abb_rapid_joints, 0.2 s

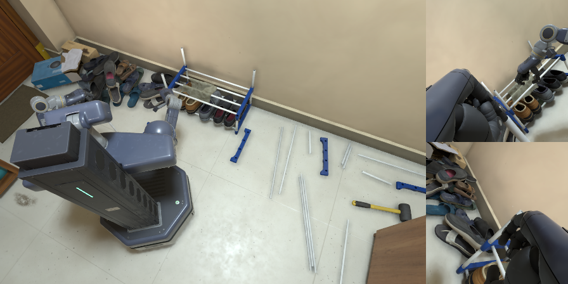R joints -32 19 51 106 20 -73 -39, 539 -198 373, 32 11 -94, 90 28 34, 18, tips 17 23 107, 17 70 108, 6 43 74, -10 41 66, -21 39 60. L joints 47 49 -30 111 91 -94 -20, 423 138 580, 13 -45 -89, -42 79 -45, 0, tips 21 -44 80, 18 -43 123, 6 -44 75, -10 -40 67, -22 -38 60. Torso joints 41. Base. Camera -473 -378 1586, 48 -4 -88, -18 -98 -5
T_ROB_R: MoveAbsJ [-32.0,19.0,51.1,106.3,20.3,-73.0,-38.9], vmax, fine, tool0;
T_ROB_R: g_MoveTo 18.4;
T_ROB_R: Set_thumb [17.0,23.5,106.6];
T_ROB_R: Set_index [16.9,70.4,108.0];
T_ROB_R: Set_middle [6.0,43.4,73.9];
T_ROB_R: Set_ring [-9.7,40.7,66.3];
T_ROB_R: Set_little [-21.1,39.1,59.6];
T_ROB_L: MoveAbsJ [46.8,48.9,-29.9,110.6,90.9,-94.5,-20.3], vmax, fine, tool0;
T_ROB_L: g_MoveTo 0.0;
T_ROB_L: Set_thumb [21.3,-43.7,80.3];
T_ROB_L: Set_index [18.0,-43.2,122.8];
T_ROB_L: Set_middle [6.2,-43.5,74.7];
T_ROB_L: Set_ring [-9.9,-40.1,66.6];
T_ROB_L: Set_little [-22.0,-38.4,60.0];
Set_torso [40.7];
Set_base [0.0,0.0,0.0];

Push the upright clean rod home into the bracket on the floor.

T_ROB_R: MoveAbsJ [-32.0,19.1,51.1,106.4,20.2,-73.1,-38.9], vmax, fine, tool0;
T_ROB_R: g_MoveTo 18.7;
T_ROB_R: Set_thumb [16.7,24.3,106.8];
T_ROB_R: Set_index [16.9,70.3,108.0];
T_ROB_R: Set_middle [6.0,43.7,73.3];
T_ROB_R: Set_ring [-9.8,40.7,65.8];
T_ROB_R: Set_little [-20.9,39.0,59.6];
T_ROB_L: MoveAbsJ [46.4,49.4,-30.2,110.4,90.4,-95.0,-19.8], vmax, fine, tool0;
T_ROB_L: Set_thumb [21.3,-43.9,80.1];
T_ROB_L: Set_index [19.8,-32.5,117.0];
T_ROB_L: Set_middle [6.2,-43.5,74.6];
T_ROB_L: Set_ring [-10.0,-39.5,66.5];
T_ROB_L: Set_little [-22.0,-38.4,60.7];
